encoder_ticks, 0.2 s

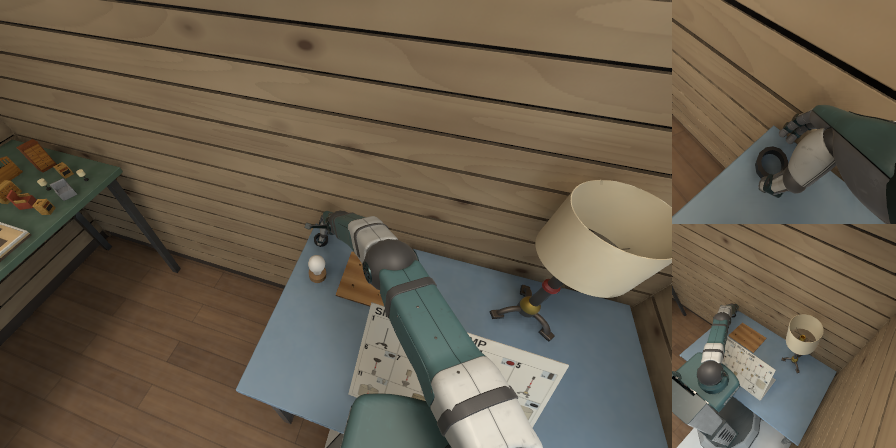R joints -36 89 43 9 30, 653 467 786, -11 30 -95, 98 21 -4, 66, tips 15 6 125, 24 88 126, 6 87 126. Torso joints 742. Base. Camera 12 197 1692, 60 20 -78, 32 -95 0
1639,3065,2538,2152,2390,66,15,6,125,24,88,126,6,87,126,742,0,0,2048

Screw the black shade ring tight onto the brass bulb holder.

1640,3080,2522,2154,2390,66,15,6,124,24,88,125,6,87,126,742,0,0,2048
